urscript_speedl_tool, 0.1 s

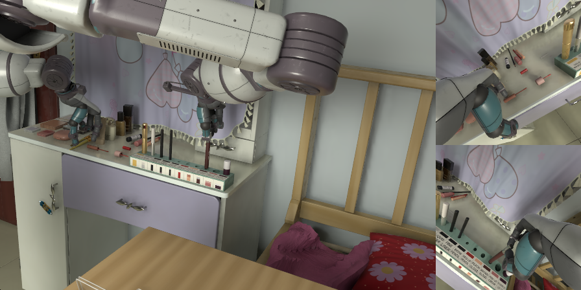R 12 416 1257, 10 99 7, 32 -9 94, 0, tips 25 44 133, 27 72 136, 9 56 78. L -410 503 1412, -5 99 -11, -43 -12 -89, 44, tips 21 -14 150, 21 -102 151, 8 -54 93. Base. Camera 551, 3 33 94, 100 -8 0

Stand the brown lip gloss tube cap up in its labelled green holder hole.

speedl(in_tool([0.001, -0.002, 0.020, 0.00, 0.00, 0.00]), a=5) # right
rq_move(255) # right
set_thumb([0.000, 0.000, 0.000]) # right
set_index([0.000, 0.000, 0.000]) # right
set_middle([0.000, 0.000, 0.000]) # right
speedl(in_tool([0.000, 0.000, 0.000, 0.00, 0.00, 0.00]), a=5) # left
rq_move(160) # left
set_thumb([0.000, 0.000, 0.000]) # left
set_index([0.000, 0.000, 0.000]) # left
set_middle([0.000, 0.000, 0.000]) # left
set_base([0.000, 0.000, 0.00])
